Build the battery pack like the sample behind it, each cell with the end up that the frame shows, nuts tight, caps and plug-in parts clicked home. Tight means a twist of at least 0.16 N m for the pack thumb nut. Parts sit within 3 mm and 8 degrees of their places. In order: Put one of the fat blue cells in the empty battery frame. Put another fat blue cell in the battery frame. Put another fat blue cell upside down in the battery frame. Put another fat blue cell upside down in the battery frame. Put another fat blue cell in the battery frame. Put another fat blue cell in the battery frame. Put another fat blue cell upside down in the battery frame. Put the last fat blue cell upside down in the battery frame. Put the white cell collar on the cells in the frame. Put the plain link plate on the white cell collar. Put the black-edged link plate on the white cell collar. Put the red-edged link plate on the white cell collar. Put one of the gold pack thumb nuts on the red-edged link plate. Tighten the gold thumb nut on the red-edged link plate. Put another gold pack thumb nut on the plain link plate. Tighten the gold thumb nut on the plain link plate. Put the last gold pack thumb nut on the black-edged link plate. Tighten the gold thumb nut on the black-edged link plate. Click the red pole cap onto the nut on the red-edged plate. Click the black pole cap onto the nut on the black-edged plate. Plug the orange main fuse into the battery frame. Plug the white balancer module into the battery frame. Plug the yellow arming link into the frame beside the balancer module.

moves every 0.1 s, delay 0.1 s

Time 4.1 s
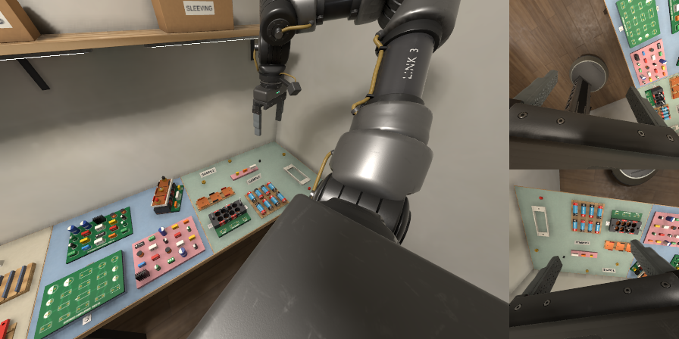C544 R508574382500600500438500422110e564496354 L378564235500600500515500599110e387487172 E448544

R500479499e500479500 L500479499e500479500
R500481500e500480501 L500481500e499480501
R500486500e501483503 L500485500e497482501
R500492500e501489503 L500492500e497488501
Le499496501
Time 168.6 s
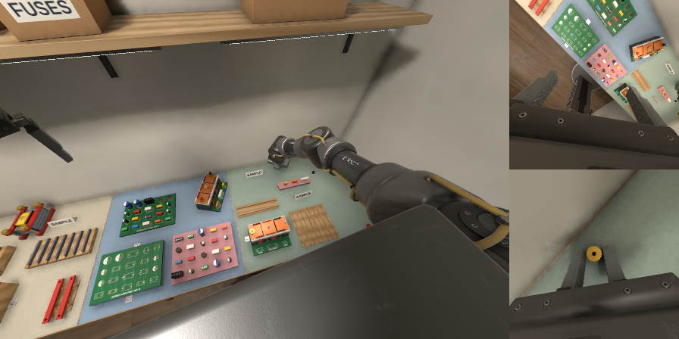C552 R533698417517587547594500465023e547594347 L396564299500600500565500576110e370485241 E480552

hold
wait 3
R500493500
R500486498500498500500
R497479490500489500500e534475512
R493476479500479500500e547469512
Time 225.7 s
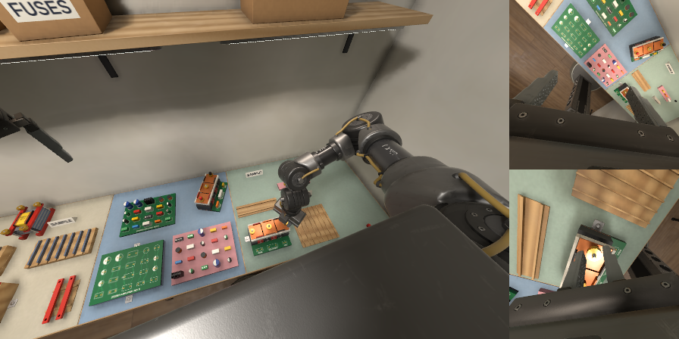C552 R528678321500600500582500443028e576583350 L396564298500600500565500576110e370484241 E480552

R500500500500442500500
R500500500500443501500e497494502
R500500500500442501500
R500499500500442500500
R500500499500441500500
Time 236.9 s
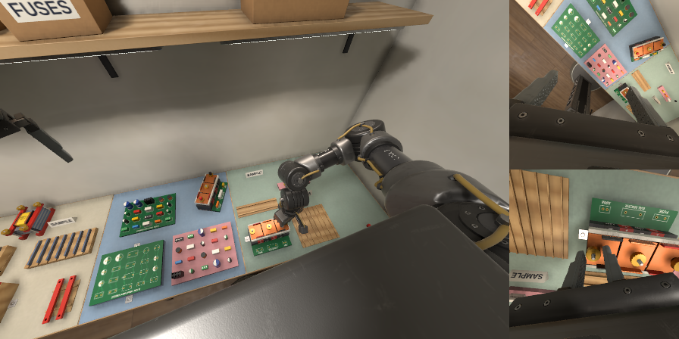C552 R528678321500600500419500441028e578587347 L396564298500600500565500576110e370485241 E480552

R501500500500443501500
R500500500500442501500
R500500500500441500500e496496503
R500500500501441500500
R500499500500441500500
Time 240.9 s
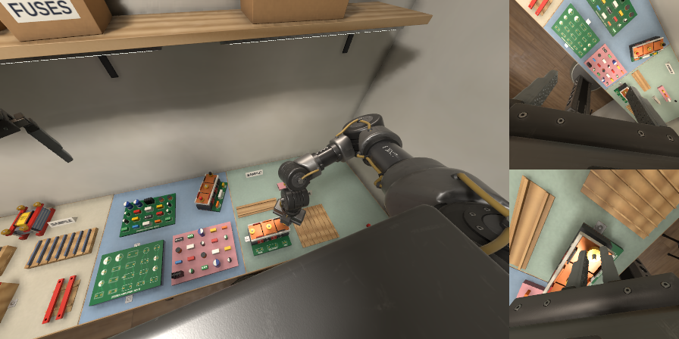C552 R528679321500600500583500444020e577584349 L396564299500600500565500576110e370485241 E480552

R499502499500557500500
R499502499500556500500
R499502500500551500500
R499502500500543500500e501502499
R499502500500534500500
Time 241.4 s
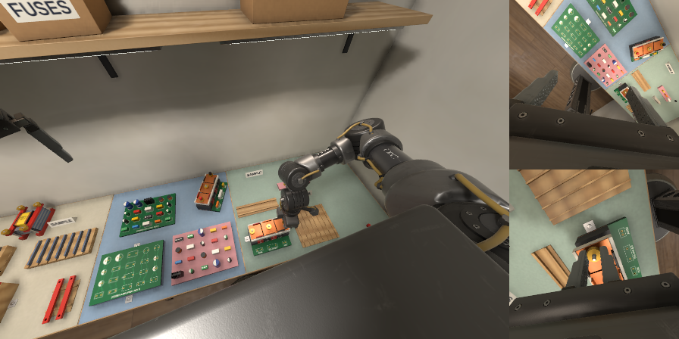C552 R528679321500600500499500400020e578587348 L396564299500600500565500576110e370485241 E480552

R499502500500527500500
R500501500500517500500
hold
hold
hold
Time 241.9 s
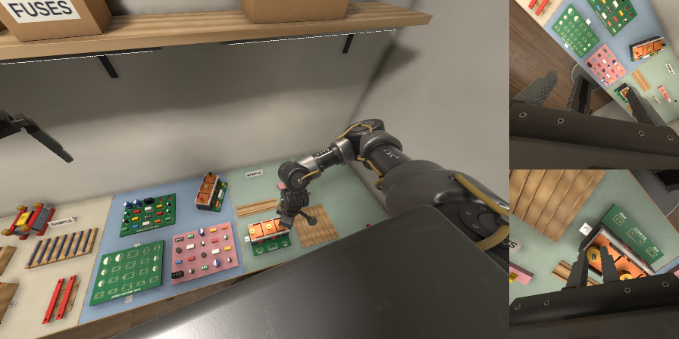C552 R528679321500600500462500407020e578587348 L396564298500600500565500576110e370485241 E480552

R500501500500502500510
R500501500500501500508
hold
hold
R500497500
R500490500
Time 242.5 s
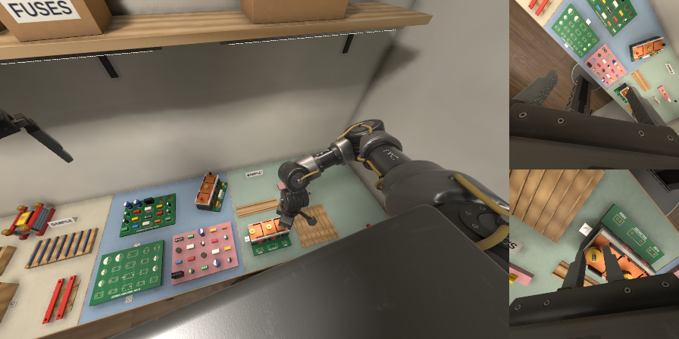C552 R528679321500600500461500408028e578587348 L396564298500600500565500576110e370485241 E480552

R508486500
R522485500
R537491501500501500503
R548501502
R555509502
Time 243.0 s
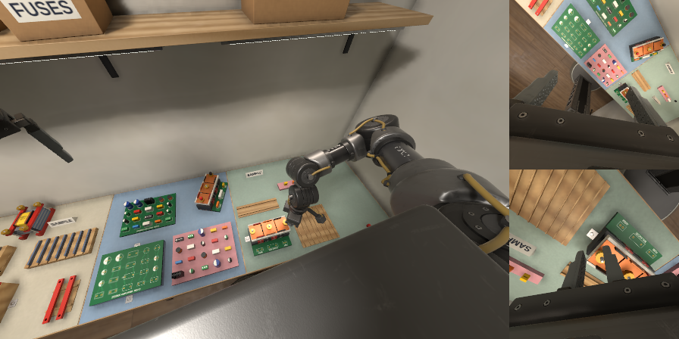C552 R537674321500600500461500408028e588583346 L396564299500600500565500576110e371485241 E480552

R556511502e564489468
R555510502
R554510502
R554510502
R554510502
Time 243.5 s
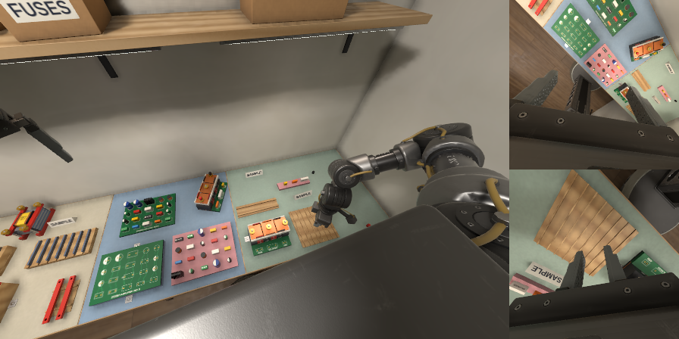C552 R565679322500600500460500408031e618577329 L396564298500600500565500576110e370485241 E480552

R555510502
R554510502
R554510502
R554510503
R554510503
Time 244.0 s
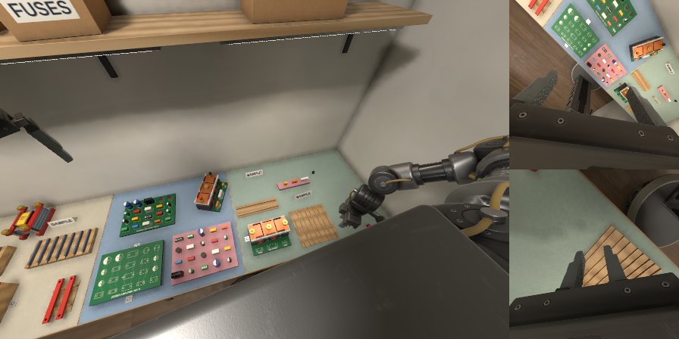C552 R594684323500600500460500408031e635569311 L396564299500600500565500576110e370485241 E480552

R554510502
R552509502
R549508501
R539508501
R526507501
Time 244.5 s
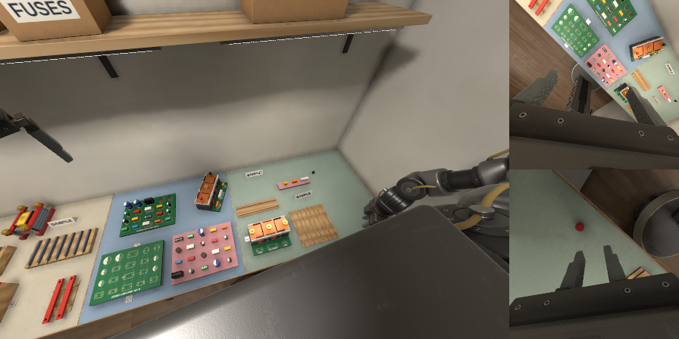C552 R621689324500600500460500408031e640564302 L396564299500600500565500576110e370485241 E480552

R512504501500499500500
hold
hold
R500500500
hold
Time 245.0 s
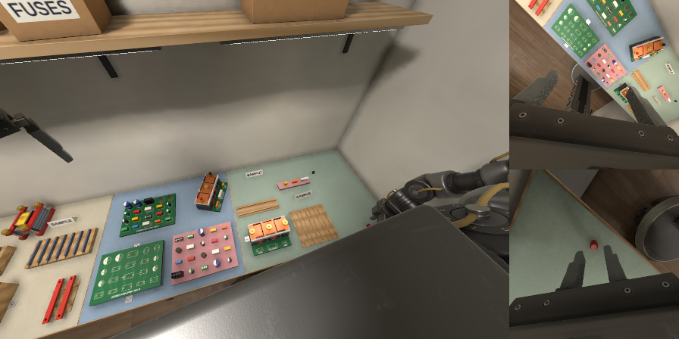C552 R629691324500600500461500408031e640564302 L396564298500600500565500576110e370485241 E480552

R500503500
R500508499
R500512499
R500515500500501500500
R501515500e493510510
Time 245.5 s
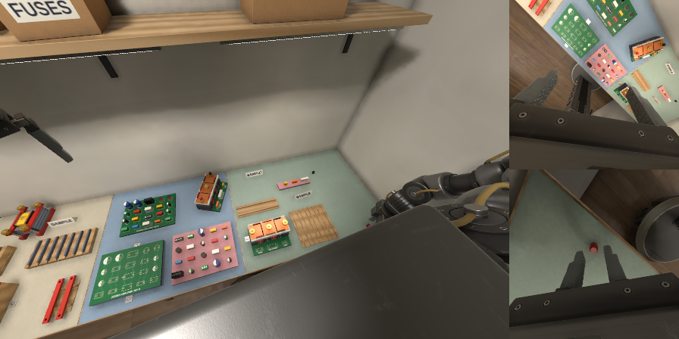C552 R629694324500600500461500408031e639566303 L396564299500600500565500576110e370485241 E480552

R501512500
R499507501
hold
hold
R500500499500500500469
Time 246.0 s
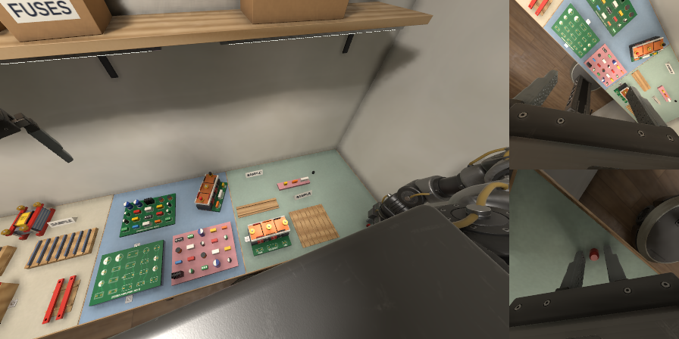C552 R629700324500600500460500408031e637570306 L396564298500600500565500576110e370485241 E480552

hold
hold
hold
hold
hold
R500493500
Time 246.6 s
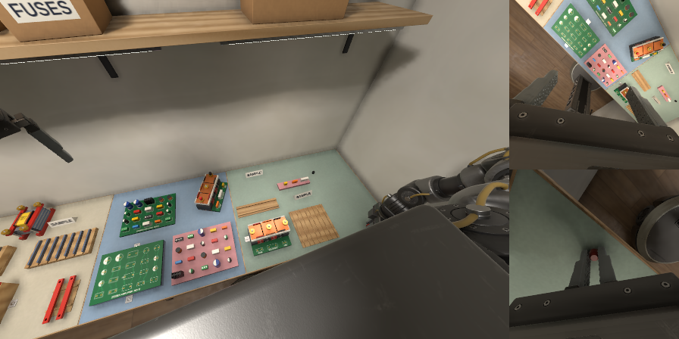C552 R629700324500600500460500408014e637570306 L396564299500600500565500576110e370485241 E480552

R498485500
R487478499500499500500
R473473498
R460474496500499500500
R451479495500499500500
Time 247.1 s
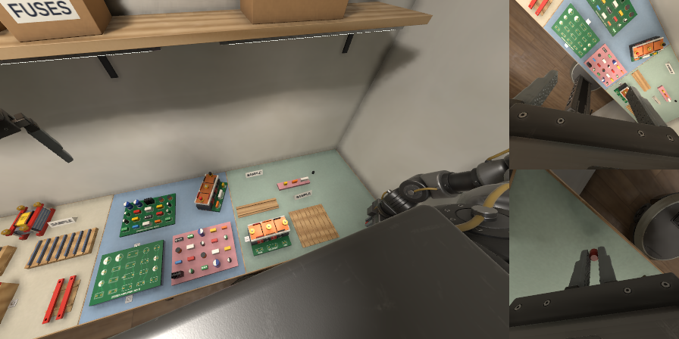C552 R622690324500600500461500408014e640565303 L396564299500600500565500576110e370485241 E480552

R447484495500498500500
R446487495
R445490495500498500500
R444491495
R445491495499498501500e477516531
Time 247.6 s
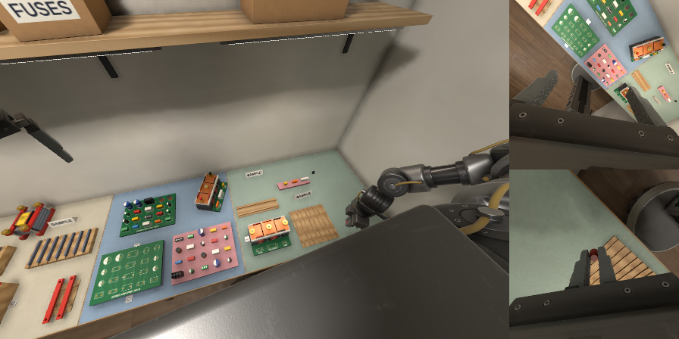C552 R594682321500600501464501407014e637567308 L396564299500600500565500576110e370485241 E480552

R444491494e471517536
R444491495500498500500e464519539
R445491495e458520540
R445490495500498500500e450518542
R445491494
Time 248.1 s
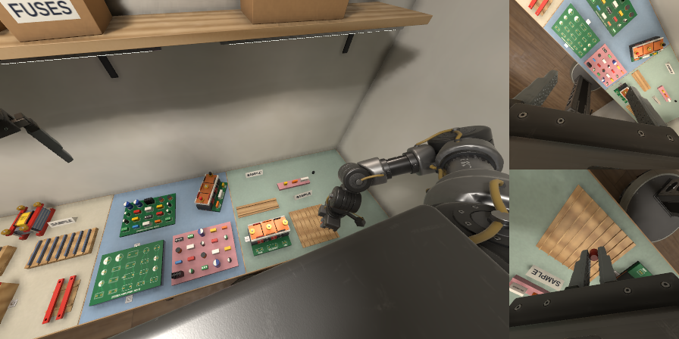C552 R565677318500600501467500406014e621576326 L396564299500600500565500576110e370485241 E480552

R445491494500498500500
R445491495
R445491495499499500500e424501533
R444491494499499500500e419493530
R445492494500498499500e419490524
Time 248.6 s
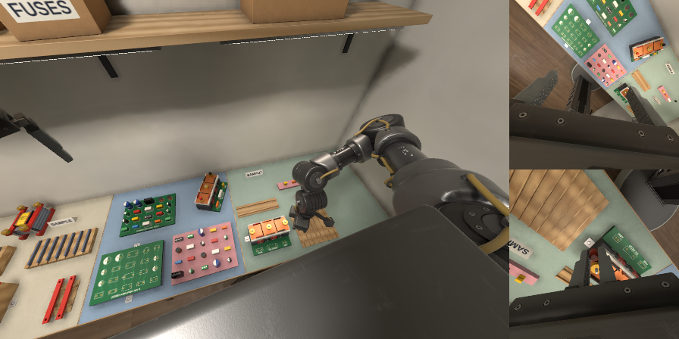C552 R535672316499600500470500405014e587582346 L396564299500600500565500576110e370485241 E480552

R445493494500498500500e422488515
R444494495500498500500e428490507
R446495494e438493501
R449496494500499500500e441488498
R454497495e448487496
